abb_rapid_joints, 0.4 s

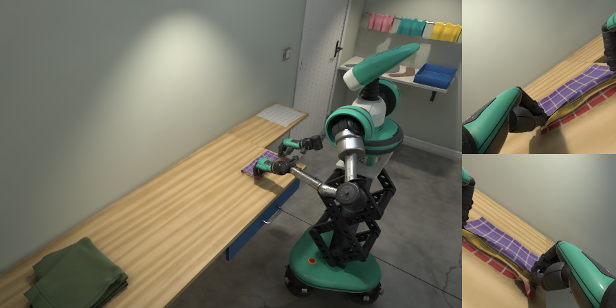R joints 49 12 -93 112 -18 -94 92, 382 111 898, 43 10 -90, 90 3 43, 0, tips 15 39 125, 23 50 125, 3 48 125, -12 47 122, -28 49 109. L joints -47 46 21 133 23 -24 30, 385 313 897, 42 -12 -90, -90 6 -43, 0, tips 15 -42 125, 23 -48 125, 4 -50 126, -12 -47 122, -28 -49 109. Torso joints 304. Base. Camera -323 1496 1924, 50 -66 -56, -79 -61 1
T_ROB_R: MoveAbsJ [48.8,12.4,-92.5,112.1,-18.3,-94.4,91.6], vmax, fine, tool0;
T_ROB_R: g_MoveTo 0.0;
T_ROB_R: Set_thumb [15.1,39.5,124.6];
T_ROB_R: Set_index [22.6,49.6,125.4];
T_ROB_R: Set_middle [3.5,47.6,125.0];
T_ROB_R: Set_ring [-12.3,47.3,121.7];
T_ROB_R: Set_little [-27.8,48.8,109.2];
T_ROB_L: MoveAbsJ [-46.8,46.2,21.3,133.4,23.1,-23.7,30.1], vmax, fine, tool0;
T_ROB_L: g_MoveTo 0.0;
T_ROB_L: Set_thumb [14.6,-42.5,125.4];
T_ROB_L: Set_index [22.9,-48.3,125.1];
T_ROB_L: Set_middle [4.4,-49.6,126.2];
T_ROB_L: Set_ring [-12.3,-46.9,121.8];
T_ROB_L: Set_little [-27.7,-48.9,109.4];
Set_torso [304.2];
Set_base [0.0,0.0,0.0];

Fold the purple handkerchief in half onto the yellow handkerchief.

T_ROB_R: MoveAbsJ [48.5,12.5,-93.2,112.1,-19.3,-94.5,92.0], vmax, fine, tool0;
T_ROB_R: Set_thumb [16.3,55.7,118.2];
T_ROB_R: Set_index [20.5,40.2,121.5];
T_ROB_R: Set_middle [4.0,44.3,123.4];
T_ROB_R: Set_ring [-12.3,47.2,121.7];
T_ROB_R: Set_little [-27.6,49.4,109.2];
T_ROB_L: MoveAbsJ [-47.3,45.5,21.1,133.4,22.6,-22.9,29.8], vmax, fine, tool0;
T_ROB_L: Set_thumb [16.6,-60.3,118.3];
T_ROB_L: Set_index [20.3,-38.9,121.1];
T_ROB_L: Set_middle [4.5,-42.9,122.6];
T_ROB_L: Set_ring [-12.2,-46.4,121.7];
T_ROB_L: Set_little [-28.0,-48.6,109.4];
